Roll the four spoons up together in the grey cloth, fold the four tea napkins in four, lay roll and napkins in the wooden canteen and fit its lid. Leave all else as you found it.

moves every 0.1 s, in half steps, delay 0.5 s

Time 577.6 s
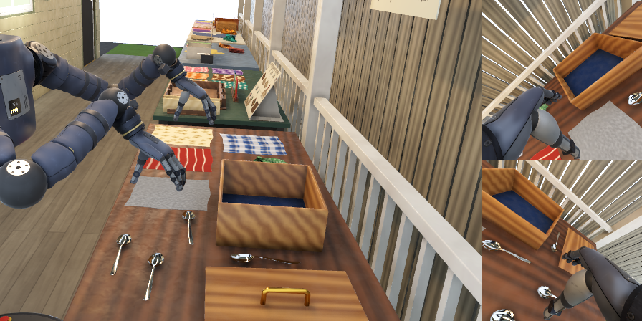C519 R459620539500600500600500495096t515488623i521606624m504606625r487607622l472604602e404597469 L471606642500600500400500505096t515512623i521394624m504394625r487393622l472396602e397603687

hold
B500500505
B500500517
B500500534
L499500506 B500500550
R500498507 L497500507 B500500560
B500500565
L498500501 B500500565
R499500498 B500500560
B500500551
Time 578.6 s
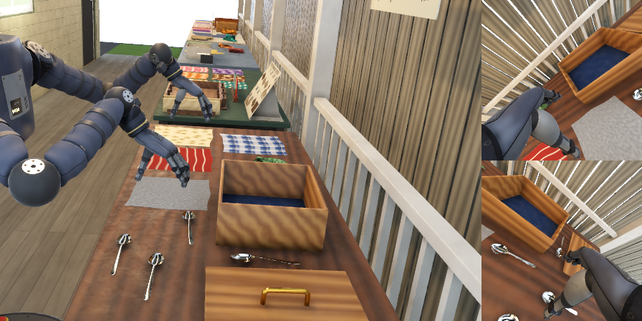C519 R461620547500600500600500502096t515488623i521606624m504606625r487607622l472604602e410597473 L466606652500600500400500498096t515512623i521394624m504394625r487393622l472396602e391603690

B500500538
R500500497 B500500522
L502498496
R501500494 L503498493
L504500495
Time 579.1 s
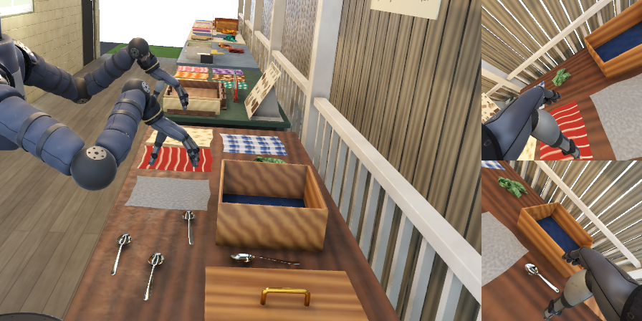C519 R464620578500600500597500524096t515488623i521606624m504606625r487607622l472604602e432597495 L445606681500600500403500476096t515512623i521394624m504394625r487393622l472396602e361603702

hold
hold
hold
hold
hold
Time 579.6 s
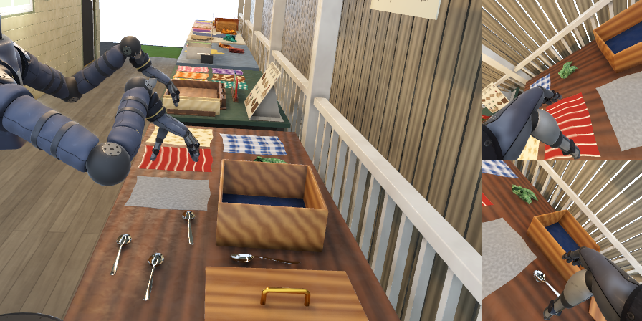C519 R463620588500600500595500531096t515488623i521606624m504606625r487607622l472604602e437597503 L437606689500600500405500469096t515512623i521394624m504394625r487393622l472396602e351603704

hold
Ri501500500r500495501
Rm501500500r500472499l501485506
Ri502500500m502500500r501440477l505454502
Rr502440452l507436478
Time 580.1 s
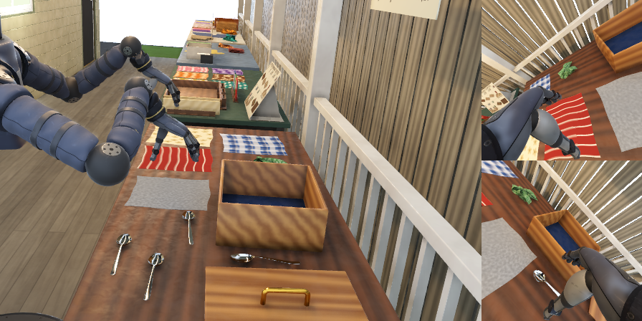C519 R463620588500600500595500531096t515488623i521606624m504606625r487607622l472604602e437597503 L437606689500600500405500469096t515512623i521394624m504394625r487393622l472396602e352603704

Rr504464447l506451454
Rl504479458
Rr500500487l501499476
hold
R502504499t500506501i501490501m500493500r500500499l501501497
R507518495500504500500t500512501i501485501m500488500
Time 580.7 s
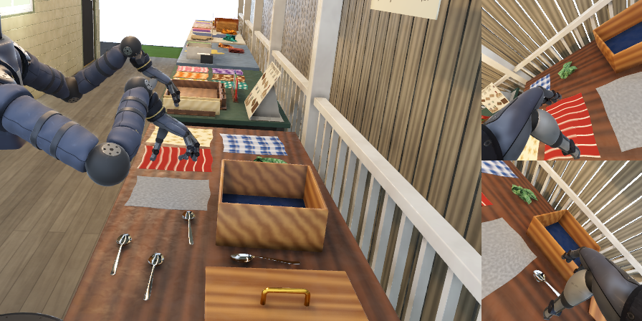C519 R463620588500600500595500531096t515488623i523605624m506606625r488549601l474559605e437597503 L437606689500600500405500469096t515512623i521394624m504394625r487393622l472396602e352603704

R511532492500506500500t500512501i500486501m500488500
R515540490500506500500t500513500i500489500m500488500l500500499
R515544487500508500500t500512500i500488500m500488500
R515544487500510500500t500513500i500489500m500488500
R516544488500508500500t500513500i500489500m500488500
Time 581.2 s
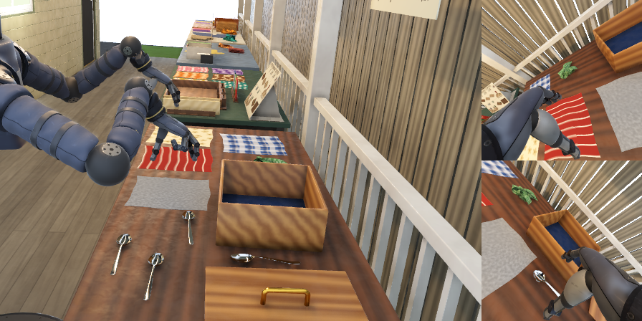C519 R463620588500600500595500531096t515489623i523603625m506605625r490540567l479539561e437597503 L437606689500600500405500469096t515512623i521394624m504394625r487393622l472396602e352603704

R517544490500508500500t500511500i500488500m501488500
R515546490500508500500t500510500i500489500m501488500
R515546490500506500500t500509500i500494500m500489500
R516544491502506499500t500507500i500496500m500495500
R514544492502506499500t500503500m500497500e493510493
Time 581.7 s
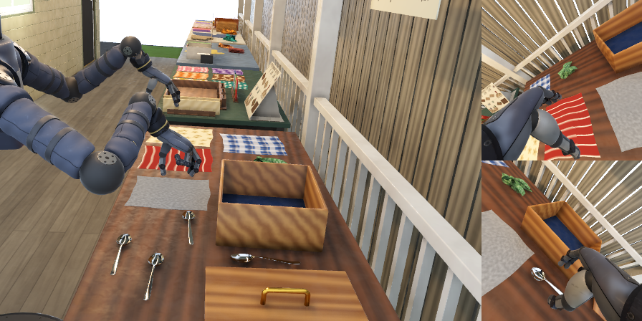C519 R467631585500600500597500524059t515509624i524581626m506585625r490540566l479539560e434602500 L437606689500600500405500469096t515512623i521394624m504394625r487393622l472396602e352603704

R514546492499504498500t500500499
R514546492t501507499i499496499m500495499r500500498l500500499
R513546493500502500500t500502500i500500499m500499500r500501500l501500500
R513546493i500501500
R511542495r500500501l500500501
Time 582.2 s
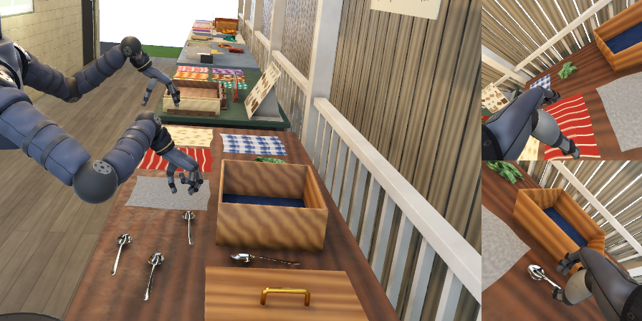C519 R471643582500600500598500518030t515524624i524569626m506568625r490540566l479539560e431607499 L437606689500600500405500469096t515512623i521394624m504394625r487393622l472396602e352603704

R509534496
R506522498t500499500
R502510499
hold
hold
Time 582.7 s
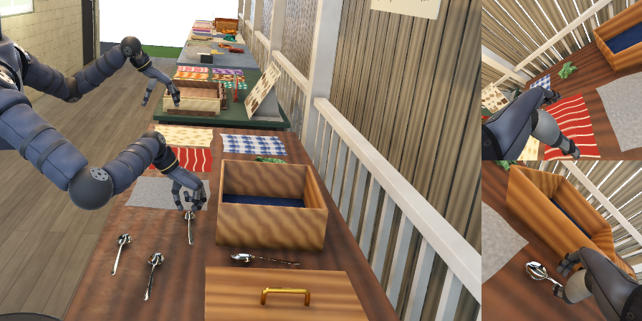C519 R475656580500600500599500515024t515528624i524566625m507566625r490540566l479539559e429610498 L437606689500600500405500469096t515512623i521394624m504394625r487393622l472396602e352603704

hold
R500500500
R500502500
R501506502
R501508502
R500510500
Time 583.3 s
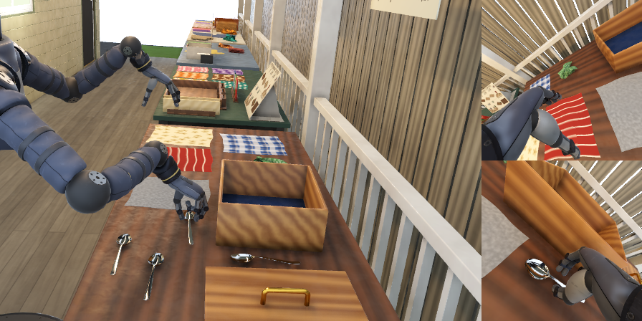C519 R477662579500600500599500515026t515526624i524568626m507567625r490540566l478539560e428612498 L437606689500600500405500469096t515512623i521394624m504394625r487393622l472396602e352603704

R500510500
R500508500
R502508499
R502508499
R500508500
R499510498
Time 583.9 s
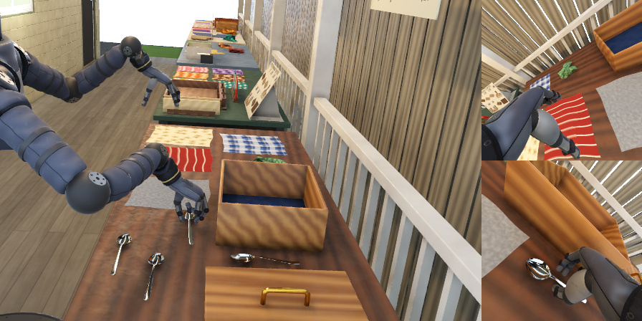C519 R477664580500600500599500515026t515526624i524568626m507567625r490540566l478539560e427613498 L437606689500600500405500469096t515512623i521394624m504394625r487393622l472396602e352603704

R499510498
R500508500
R501508502
R500508500
R500500500m500501500
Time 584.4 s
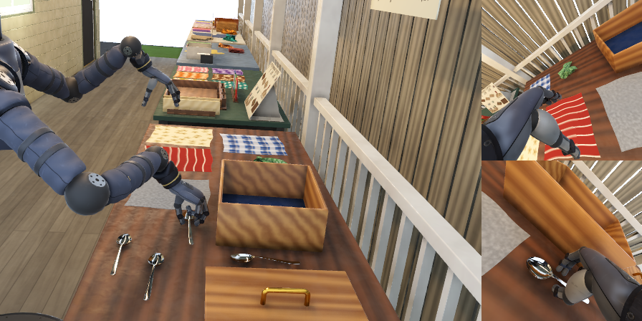C519 R477666580500600500599500515026t515526624i524568626m507567625r490540566l478539560e427613499 L437606689500600500405500469096t515512623i521394624m504394625r487393622l472396602e352603704

hold
hold
hold
hold
hold
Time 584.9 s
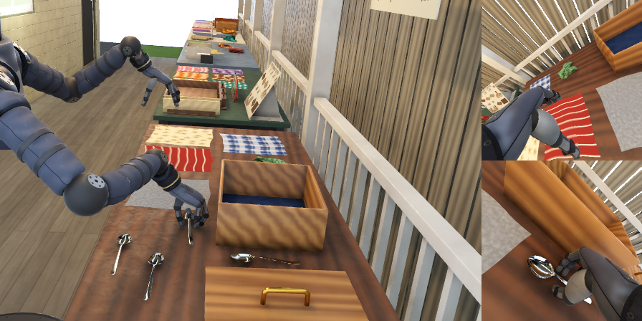C519 R477667580500600500599500515026t515526624i524567625m507567625r490540566l478539560e426614499 L437606689500600500405500469096t515512623i521394624m504394625r487393622l472396602e352603704

Rt500501500i500498500m500498500
Rt500504500i500495500m500495500
hold
Rt500504500i500494500m500495500
Rt500504500i500494500m500495500
Ri500494500m500495500
Rt500504500i500494500m500495500
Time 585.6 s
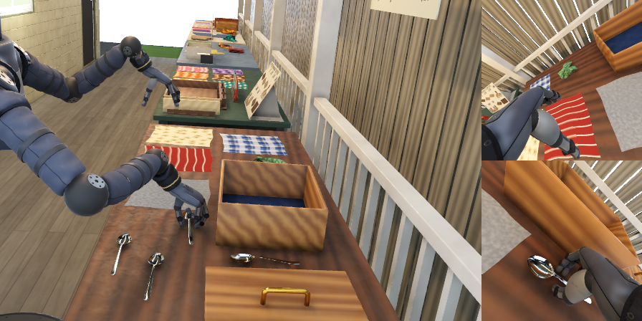C519 R477667580500600500599500515025t515527624i524567626m507567625r490540566l478539560e426614499 L437606689500600500405500469096t515512623i521394624m504394625r487393622l472396602e352603704

Rt500504500i500494500m500495500
Rt500504500i500494500m500495500
Rt500504500i500494499m500494500
Rt500504500
Rt500504500
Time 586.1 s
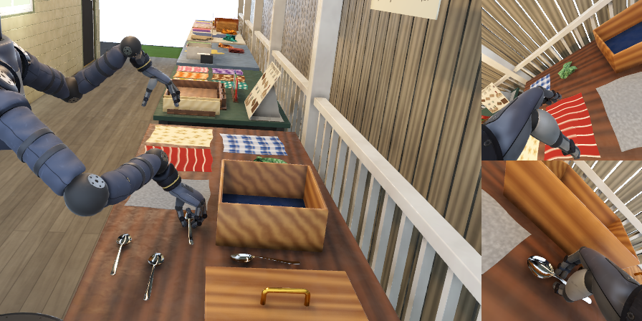C519 R477667580500600500599500515012t515532624i524559626m507559625r490540566l478539560e426614499 L437606689500600500405500469096t515512623i521394624m504394625r487393622l472396602e352603704

Rt500503499i499498499m500498499
Rt500507497i499496498m499496497r500500498l501500498
Rt501512495i498493497m499494496r500500497
R500500500t501512495i498494498l501500497
R497494500r500500497l501500497
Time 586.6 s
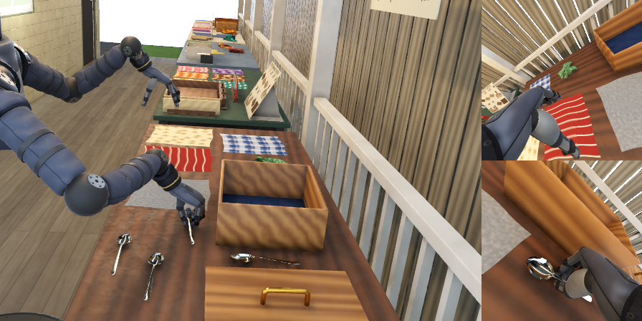C519 R477667580500600500599500515000t515537625i524551625m507552626r490540566l478539560e426614499 L437606689500600500405500469096t515512623i521394624m504394625r487393622l472396602e352603704

R497486500r500500497
R498482501r500500497l501500498
R497482502r500500497l500500498
R495484503t501508497l500500498
R495484506t501504499i499497499m500499500r500501497l500500498
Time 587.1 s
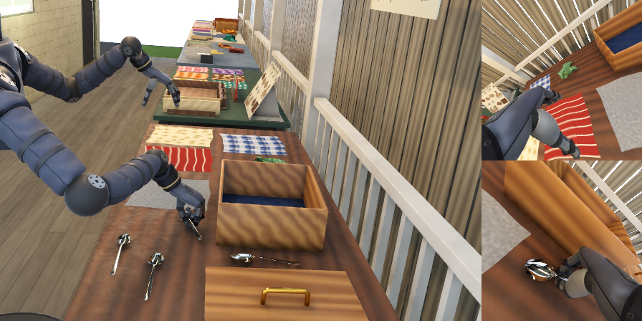C519 R477668580500600500599500515000t515541623i523549625m506549624r490540564l479539557e426614499 L437606689500600500405500469096t515512623i521394624m504394625r487393622l472396602e352603704

R494486509t501501500i500498499l500501498
R493486510
R493486510500502500500t501503499r500502499
R493486510l500501500
R494488512
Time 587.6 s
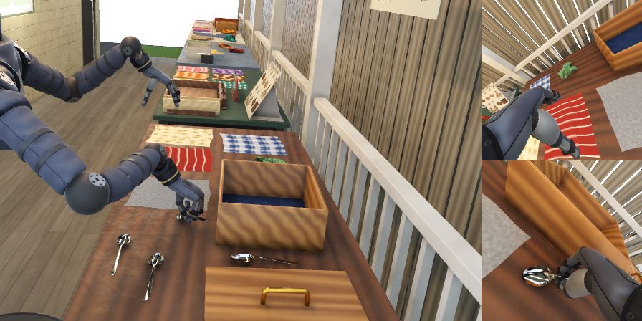C519 R476663580500600500599500515000t515541623i523549625m506549624r490540560l479539554e427613499 L437606689500600500405500469096t515512623i521394624m504394625r487393622l472396602e352603704

R494488509
R496492505
hold
hold
R496498505500502500500
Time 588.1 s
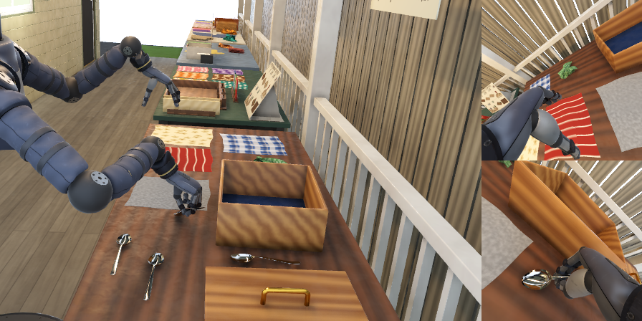C519 R474659583500600500599500514000t515540623i524549625m506549624r490542557l478541552e428613501 L437606689500600500405500469096t515512623i521394624m504394625r487393622l472396602e352603704

R495494511
R493492517500502500500
R491490521501504502500
R487488527500504500500
R487486534500506500500
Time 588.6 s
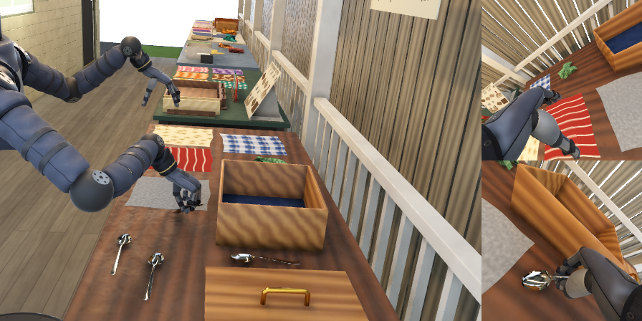C519 R474658584500600500599500514000t515540623i524549625m506549624r490542557l478541552e428613502 L437606689500600500405500469096t515512623i521394624m504394625r487393622l472396602e352603704

R485488540500508500500e510500542
R485490548500508500500
R487492551500510500500
R488494553500512500500
R490496554500512500500
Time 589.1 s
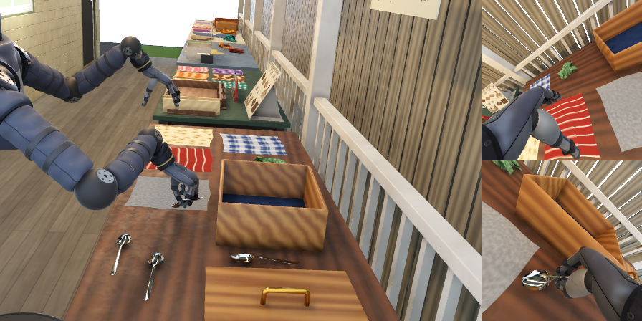C519 R471656590500600500599500511000t515540623i524549625m506549624r490542557l478541552e429614507 L437606689500600500405500469096t515512623i521394624m504394625r487393622l472396602e352603704

R490498554502512499500
R490500554500512500500
R490500554500512500500
R490500554500512500500e494494563
R490500554499512498500e493490562
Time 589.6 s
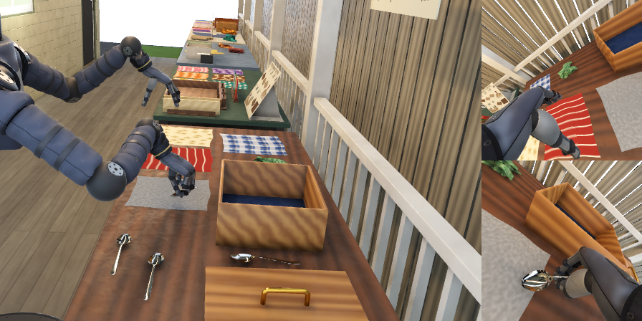C519 R468653604500600500600500501000t515540623i524549625m506549624r490542557l478541552e431615522 L437606689500600500405500469096t515512623i521394624m504394625r487393622l472396602e352603704

R491498553499512498500
R491500553500512500500
R491504553503512500500e490480561
R496504552502512499500e495470558
R499506547500510500500t500504499e495466555
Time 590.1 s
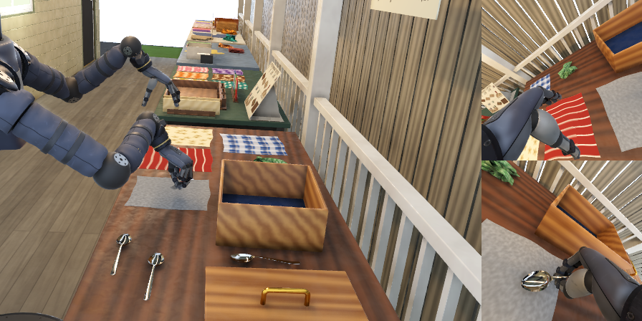C519 R465653619500600500599500489000t515540623i524549625m506549624r490542557l478541552e430615540 L437606689500600500405500469096t515512623i521394624m504394625r487393622l472396602e352603704

R500506542500510500500t500505498i499497499m500498499e493468549
R500506534500508500500t501507498i499496499r499501499l500500499e493470542
R500506527502506499500t501505498i499497499l500501499e496472535
R501504522502506499500t501504499m500499499e493478527
R502502516t500503499i499498499m500499500l501500500e494484522
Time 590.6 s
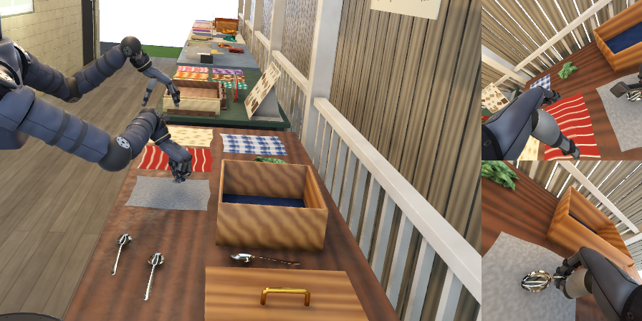C519 R463654634500600500597500477000t515540623i524549625m506549624r490542557l478541552e427610558 L437606689500600500405500469096t515512623i521394624m504394625r487393622l472396602e352603704

Rr500499501
R500498500500500500500l501499501
R500498500
hold
hold
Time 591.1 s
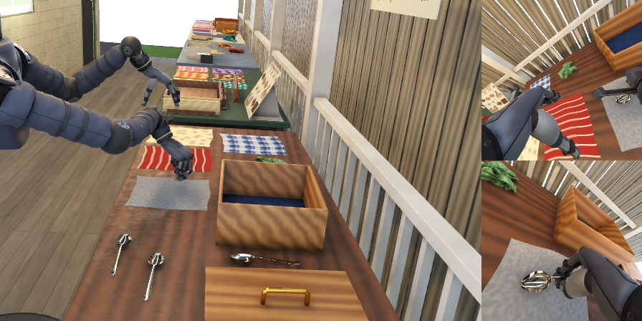C519 R463656642500600501596500471000t515540623i524549625m506549624r490543557l478542552e425602569 L437606689500600500405500469096t515512623i521394624m504394625r487393622l472396602e352603704

R498504504
R499506508e497494512
R499508508e498488514
R499508508e497490512
R499508508
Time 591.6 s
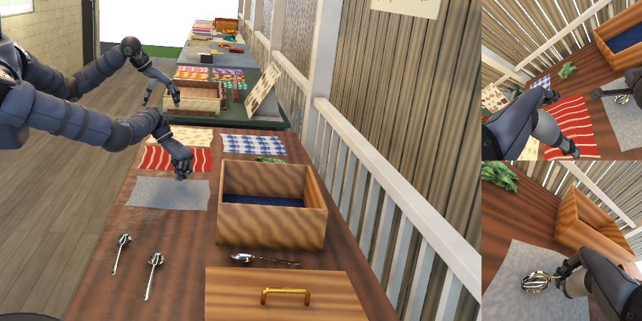C519 R463656643500600500596500471000t515540623i523549625m506549625r490542558l479541552e424601570 L437606689500600500405500469096t515512623i521394624m504394625r487393622l472396602e352603704

R499508508
R497508507500498500500
R496510505500496500500
R500508503500496500500
R500508500500496500500
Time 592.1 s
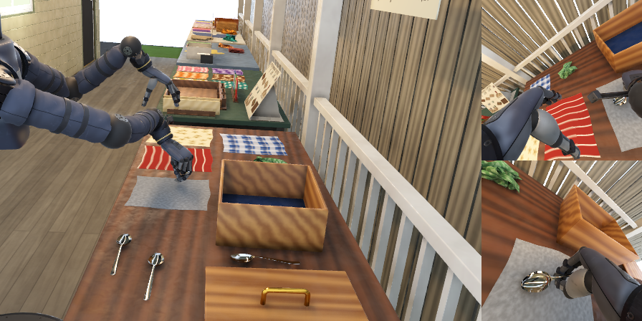C519 R463658645500600500596500471000t515540623i523549625m506549625r490542558l479541552e423599573 L437606689500600500405500469096t515512623i521394624m504394625r487393622l472396602e352603704

R499506498500494500500
R499506498
R499506498500496500500
R499506498500496500500
R500504497500496500500
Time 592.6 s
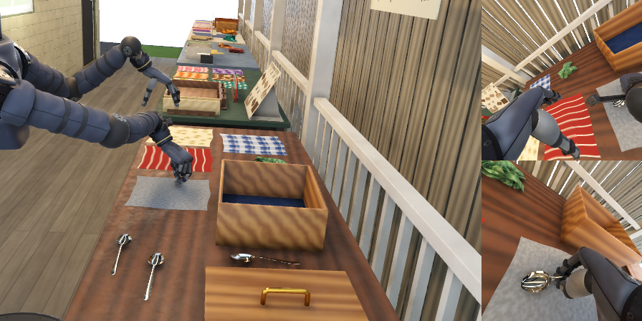C519 R463661647500600500596500473000t515540623i523549625m506549625r490542558l479541552e422600575 L437606689500600500405500469096t515512623i521394624m504394625r487393622l472396602e352603704

R500504497500494500500
R500504497500494500500
R499504498500496500500
R499504498500496500500
R499506498500496500500
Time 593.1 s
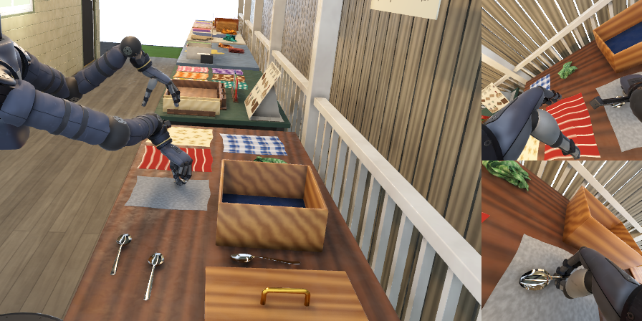C519 R462663646500600500597500477000t515540623i523549625m506549625r490542558l479541552e422601573 L437606689500600500405500469096t515512623i521394624m504394625r487393622l472396602e352603704

R499506498500496500500
R499504496500496500500
R499504496500494500500
R500506497
R499506498500496500500
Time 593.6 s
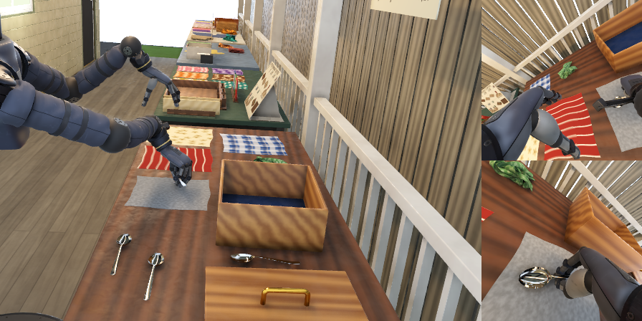C519 R462664646500600500598500482000t515540623i523549625m506549625r490542558l479541552e423602572 L437606689500600500405500469096t515512623i521394624m504394625r487393622l472396602e352603704

R497504500500494500500
R499504498
R500504497500498500500t501504499
R500502497500498500500
Rt501505499i499497499m500498499r500501499l500500499
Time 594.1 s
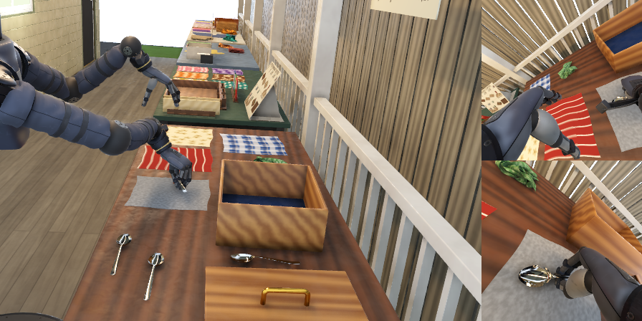C519 R462666645500600500599500486000t515540623i523549625m506549625r490542558l479541552e424603570 L437606689500600500405500469096t515512623i521394624m504394625r487393622l472396602e352603704

R500500500
Rt501506498l500501499
Ri499496499
R497500500500506500500t500501499i500501500m500502500r500499501l500500501
R497500500500510500500t500492501i501510501m500511501r500498504l501498503
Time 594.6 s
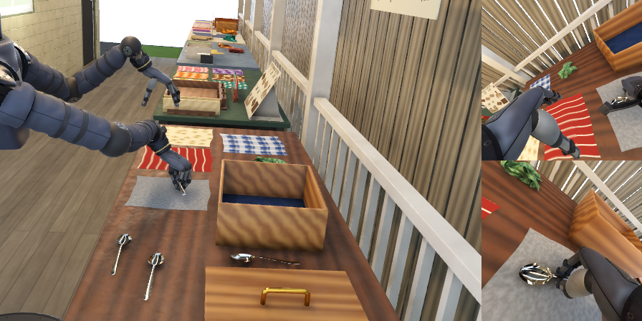C519 R462667645500600500599500489000t515540623i523549625m506549625r490542558l479541552e424604568 L437606689500600500405500469096t515512623i521394624m504394625r487393622l472396602e352603704

Rt500487501i501514500m500516501r500498508l501499505
R498498501t500487501i501519501m500516500l500499504
Ri500511500m500509500
Rr500500502l500500502
hold
